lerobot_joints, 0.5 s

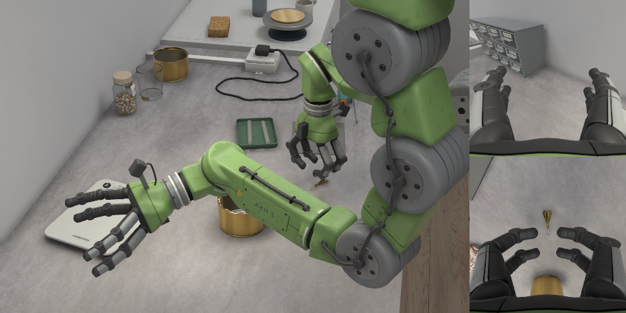R joints -4 -35 66 63 141 116 -23, 409 -177 807, 0 0 -100, -98 21 0, 26, tips 18 -21 131, 18 21 130, -18 21 130, -18 -21 130. L joints -3 -22 26 93 88 78 -38, 496 391 952, 49 83 -26, 86 -51 0, 126, tips 18 74 147, 18 -74 147, -18 -74 147, -18 74 147. Torso joints 748. Camera -293 977 1711, 53 -65 -54, -79 -62 -2
{"right_j1.pos": -3.7, "right_j2.pos": -34.9, "right_j3.pos": 66.0, "right_j4.pos": 63.4, "right_j5.pos": 141.2, "right_j6.pos": 116.1, "right_j7.pos": -23.1, "right_grip.pos": 21, "right_thumb_x.pos": 18.4, "right_thumb_y.pos": -21.0, "right_thumb_z.pos": 130.5, "right_index_x.pos": 18.4, "right_index_y.pos": 21.1, "right_index_z.pos": 130.2, "right_middle_x.pos": -18.4, "right_middle_y.pos": 21.1, "right_middle_z.pos": 130.2, "right_ring_x.pos": -18.4, "right_ring_y.pos": -21.1, "right_ring_z.pos": 130.2, "left_j1.pos": -3.1, "left_j2.pos": -21.9, "left_j3.pos": 26.3, "left_j4.pos": 93.4, "left_j5.pos": 88.2, "left_j6.pos": 78.2, "left_j7.pos": -37.7, "left_grip.pos": 100, "left_thumb_x.pos": 18.4, "left_thumb_y.pos": 74.0, "left_thumb_z.pos": 146.6, "left_index_x.pos": 18.4, "left_index_y.pos": -74.1, "left_index_z.pos": 146.5, "left_middle_x.pos": -18.4, "left_middle_y.pos": -74.1, "left_middle_z.pos": 146.5, "left_ring_x.pos": -18.4, "left_ring_y.pos": 74.1, "left_ring_z.pos": 146.5, "t1.pos": 747.8}

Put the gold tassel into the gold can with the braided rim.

{"right_j1.pos": -3.8, "right_j2.pos": -35.0, "right_j3.pos": 66.2, "right_j4.pos": 63.5, "right_j5.pos": 141.2, "right_j6.pos": 116.1, "right_j7.pos": -23.1, "right_grip.pos": 21, "right_thumb_x.pos": 18.4, "right_thumb_y.pos": -21.0, "right_thumb_z.pos": 130.0, "right_index_x.pos": 18.4, "right_index_y.pos": 21.2, "right_index_z.pos": 130.0, "right_middle_x.pos": -18.4, "right_middle_y.pos": 21.2, "right_middle_z.pos": 130.0, "right_ring_x.pos": -18.4, "right_ring_y.pos": -21.2, "right_ring_z.pos": 130.0, "left_j1.pos": -3.1, "left_j2.pos": -21.6, "left_j3.pos": 25.5, "left_j4.pos": 94.2, "left_j5.pos": 88.3, "left_j6.pos": 78.3, "left_j7.pos": -38.1, "left_grip.pos": 100, "left_thumb_x.pos": 18.4, "left_thumb_y.pos": 74.0, "left_thumb_z.pos": 146.6, "left_index_x.pos": 18.4, "left_index_y.pos": -74.1, "left_index_z.pos": 146.5, "left_middle_x.pos": -18.4, "left_middle_y.pos": -74.1, "left_middle_z.pos": 146.5, "left_ring_x.pos": -18.4, "left_ring_y.pos": 74.1, "left_ring_z.pos": 146.5, "t1.pos": 723.6}
